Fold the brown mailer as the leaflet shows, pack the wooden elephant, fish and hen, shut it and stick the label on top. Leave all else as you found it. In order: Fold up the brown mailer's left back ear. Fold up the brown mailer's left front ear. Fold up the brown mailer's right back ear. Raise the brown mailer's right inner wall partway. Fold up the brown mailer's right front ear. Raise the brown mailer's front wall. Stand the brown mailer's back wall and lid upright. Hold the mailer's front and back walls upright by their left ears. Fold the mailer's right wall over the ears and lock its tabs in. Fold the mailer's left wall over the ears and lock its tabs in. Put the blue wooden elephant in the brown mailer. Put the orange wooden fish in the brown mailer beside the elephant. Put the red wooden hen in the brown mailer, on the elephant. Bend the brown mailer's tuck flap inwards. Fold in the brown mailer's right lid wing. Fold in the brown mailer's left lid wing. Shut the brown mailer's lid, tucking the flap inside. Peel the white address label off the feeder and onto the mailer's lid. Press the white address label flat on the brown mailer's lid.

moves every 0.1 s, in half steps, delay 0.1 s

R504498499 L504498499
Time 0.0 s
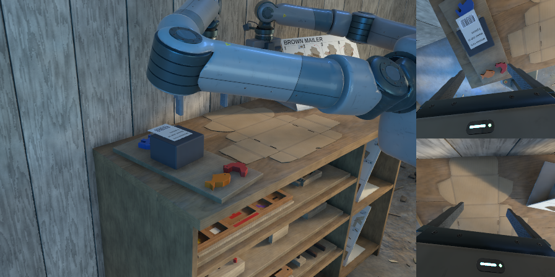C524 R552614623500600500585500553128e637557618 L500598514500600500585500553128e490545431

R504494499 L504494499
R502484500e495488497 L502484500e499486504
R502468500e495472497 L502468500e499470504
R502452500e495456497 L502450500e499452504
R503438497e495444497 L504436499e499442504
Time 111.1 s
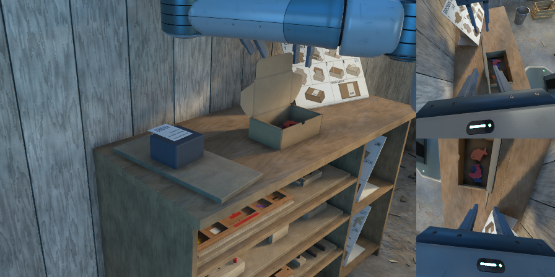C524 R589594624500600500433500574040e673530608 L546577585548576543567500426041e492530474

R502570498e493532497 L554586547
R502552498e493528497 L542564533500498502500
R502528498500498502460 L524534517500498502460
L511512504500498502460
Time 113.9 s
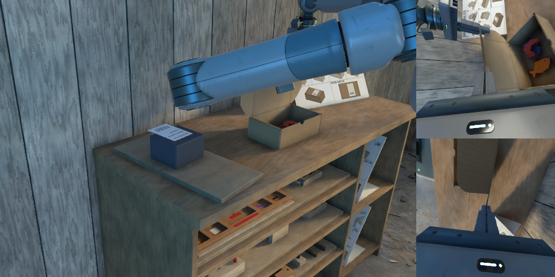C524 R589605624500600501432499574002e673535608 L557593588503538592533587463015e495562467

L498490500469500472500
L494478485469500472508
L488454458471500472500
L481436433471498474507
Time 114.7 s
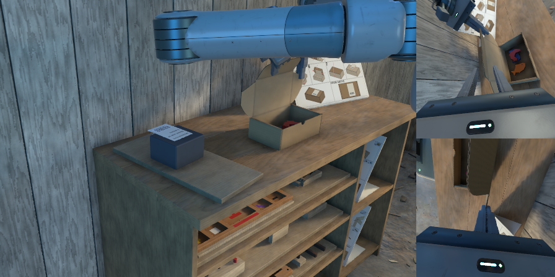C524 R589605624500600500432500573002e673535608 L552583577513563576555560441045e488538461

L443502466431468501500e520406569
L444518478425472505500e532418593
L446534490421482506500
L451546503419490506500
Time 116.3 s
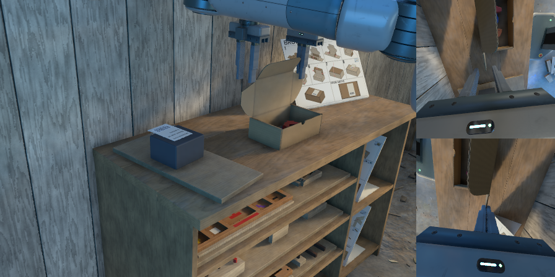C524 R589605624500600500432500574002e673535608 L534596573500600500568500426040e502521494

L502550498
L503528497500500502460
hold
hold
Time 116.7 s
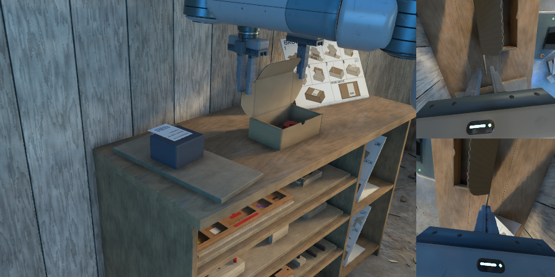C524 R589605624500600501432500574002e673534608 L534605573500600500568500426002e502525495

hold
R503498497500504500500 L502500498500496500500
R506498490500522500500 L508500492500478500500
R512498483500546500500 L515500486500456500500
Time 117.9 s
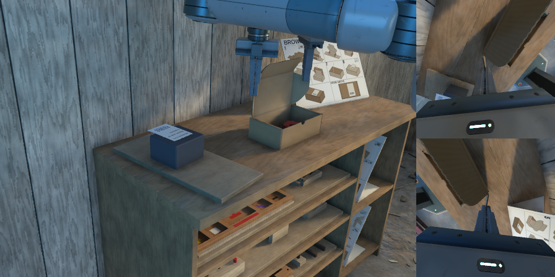C524 R592605616500600501496499600002e677536609 L541605570500600500599500487002e502525495

R495498468500574500500 L531500503500424500500
R491498469498574500500 L530500507500424500500
R487498470498574500500 L531500509500424500500
R485498471498574500500 L529500512500424498500
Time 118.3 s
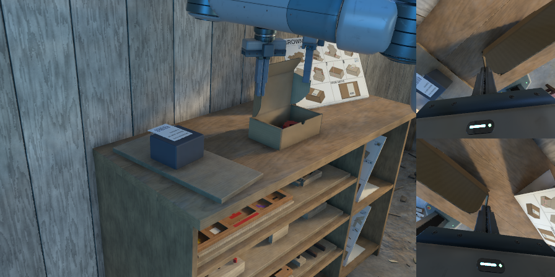C524 R591605611500600501541499591002e676537609 L547605570499600500594501533002e505524498

R484498473500574500500e476506495 L528500514502424500500
R484500473500570502500e481502496 L525502513502428502500
R494506475509552510500 L525508502512448509500
R508514473519530520500 L524516488523470519500
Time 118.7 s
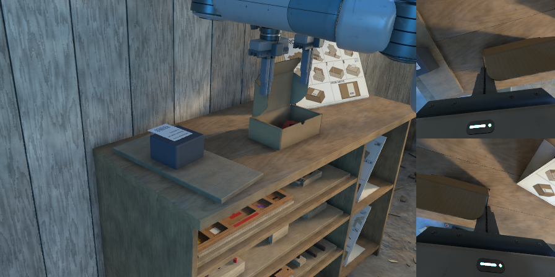C524 R589605607500600501571499571002e674537608 L550605572499600500576501564002e506524501

R519522473529512528500 L524522478531488526500
R524524472531504530500 L525526474533496529500
R525528474532502532500 L524528472534498531500
R523530474532500532500 L523532474534500531500e512514518
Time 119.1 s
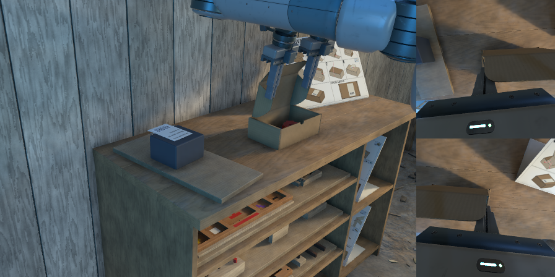C524 R590608603487598515579501561002e683540609 L554608570486598514568499573002e506523500

R523532476534500531500 L521532475534500531500e518522525
R521532477533498529500 L519534475534500531500e524532533
R522534481533496529500 L517536476532502532500
R521536483535492527500 L514536478530506534500
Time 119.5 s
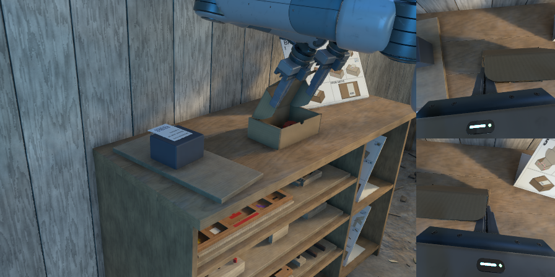C524 R593613600470589534578503562002e692547609 L557613567469589533569497573002e509526504

R520536487536490525500 L510536479526510535500
R518534490535486521500 L506532480523512536500
R513522493525490513500 L503522485516510525500
R509512496516494507500 L502512491
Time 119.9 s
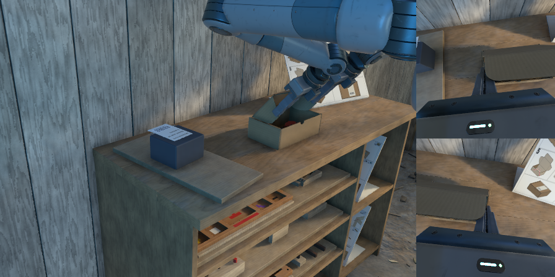C524 R597619598454574550574500567002e701559605 L559620564454574550574500568002e516536511

L501504496503502505500
L499500496
Le503494503
Re497494503
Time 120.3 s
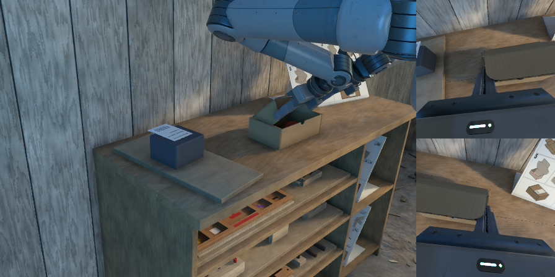C524 R597620598452571552573498568002e702560605 L559621563452571552575501566002e516537512

hold
hold
hold
R502500498500500500518
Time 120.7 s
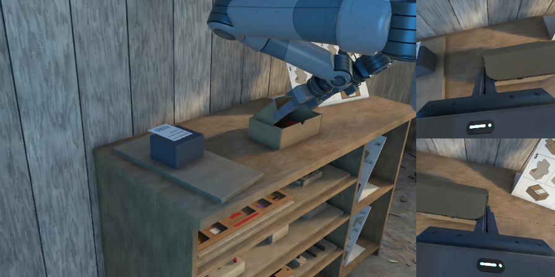C524 R597620598452571552573498568002e701559605 L559621563452571552575501566002e517536513

hold
hold
hold
R503494495
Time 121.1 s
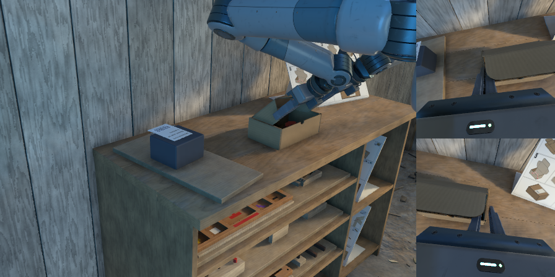C524 R597621598452571552573498568020e701559605 L559621563452571552575502567002e517536512

R523478483497496495500
R544462476491492488500
R557458489481482471500
R558462509472472457508
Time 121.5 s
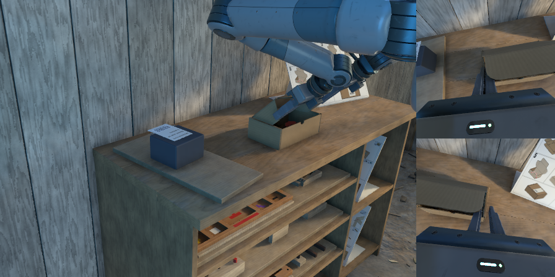C524 R601617596454574549571498570020e703557606 L559621563452571552575502567002e517536513

R549464524470460449500
R537462526471448447512
R528456522476438450500
R518452516479432453511
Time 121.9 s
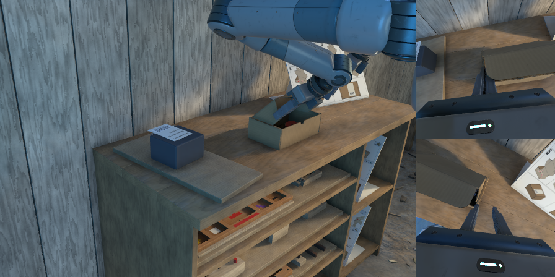C524 R610612600470592525547491588040e710537608 L559621563452571552575502567002e517536512

R513450513482428457500
R510452510482426457510e452432507
R506454507482424459500
R497456503481422461504
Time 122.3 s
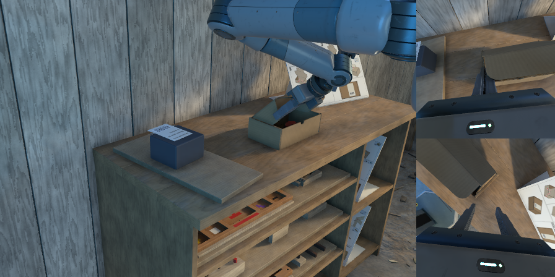C524 R612605602484598509513493599061e706528609 L559621563452571552575502567002e517536512

R485462497476422467500
R475466491471422472504
R468472487466424475500
R461474482464424477503
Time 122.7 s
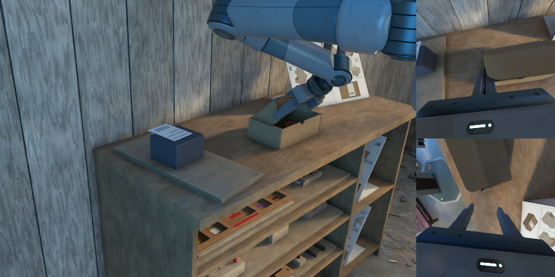C524 R610600602503600492470508595069e694522610 L559621563452571552575502567002e517536513

R451478474465432479500
R443482464467440481500
R431490448472460484500e365514475
R419496432478478486500e366514469
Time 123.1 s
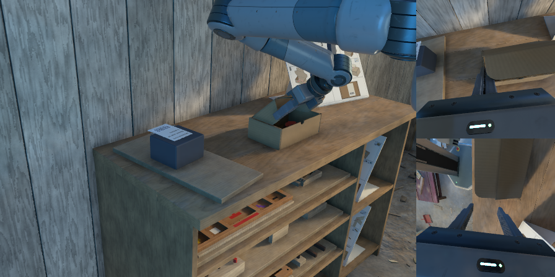C524 R602597599520595477440531574072e676523609 L559621563452571552575502567002e517536513

R410500420485492487500e368516462
R407504417487498489500e373520457
R420528428490500490500e388530458
R438554442492500494500e411544463
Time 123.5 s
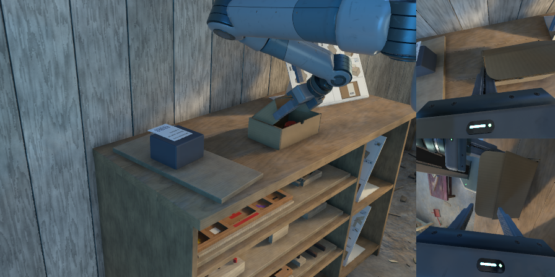C524 R586598586529590468439543567072e651526602 L559621563452571552575502567002e517536513

R463554463
hold
hold
hold
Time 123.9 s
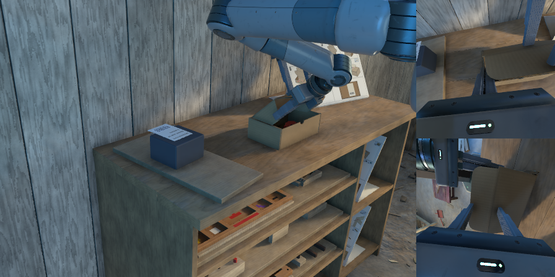C524 R581604581531589467440545566072e645531599 L559621563452571552575502567002e517536513

hold
hold
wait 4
L502498498502500500518
hold
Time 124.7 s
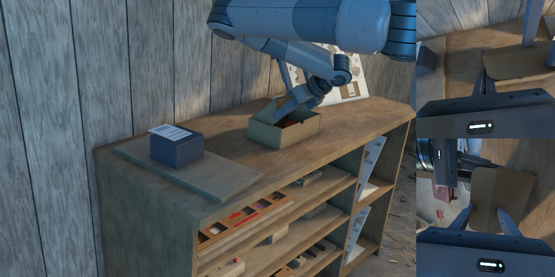C524 R581605581531589467440545566072e645531599 L559621563452571552575501567007e517536513

hold
hold
L505490487498502500500
L519474465493504497500
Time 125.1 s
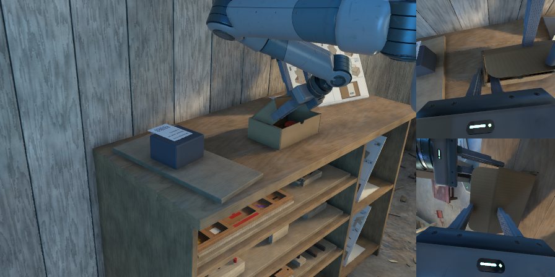C524 R581604581530589467440545566072e645531599 L559620562453571552575501566020e517536512

L517466447482514492500
Re496504499 L494474440465530481500e432426425
L473484447454546478507e409402389
L467494462452560478500e413400380
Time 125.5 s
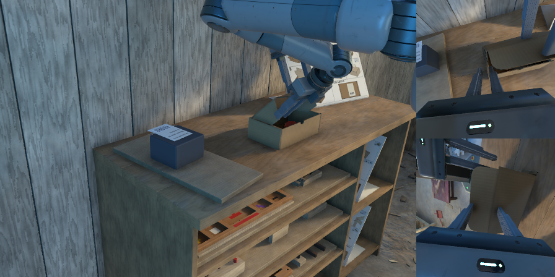C524 R581604581530589467439545566072e645531599 L560617555461579547581505559024e513531509

L473498480455572482510
R502500498 L480502494460580489500
L486502503465582492509
L490502509468584493500
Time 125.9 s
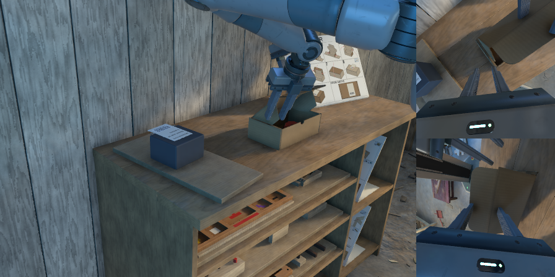C524 R581604581531589467440545566072e645531599 L555617552485592536597508521046e501516492

L489504515468584495514e509440496
L487508524471584498500e518452514
L487510532475584499516e528472535
L485514542478586503500e518514535
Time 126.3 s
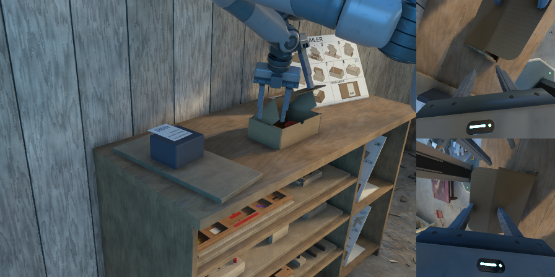C524 R581604581530589467440545566072e645531599 L553619554501598522596505474073e501507489

L484522549481584504509e515542540
L491536549482574504500
L498550546486558503500
L503554530492538502500
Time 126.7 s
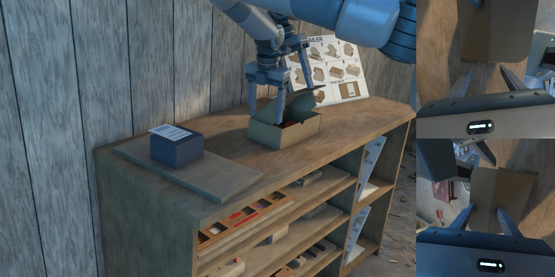C524 R581605581530589467440545566072e645531599 L550624563506599508574501433085e505512497

L506550517
L503534505
hold
hold
